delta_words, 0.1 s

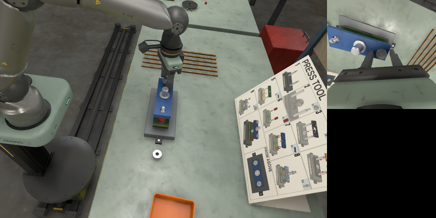R 59 524 538, 0 100 0, -30 0 95, 48. Base. Camera 649, 7 79 61, 100 -9 0

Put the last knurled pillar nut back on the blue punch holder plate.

R up 2 tipaway 0 B500500500
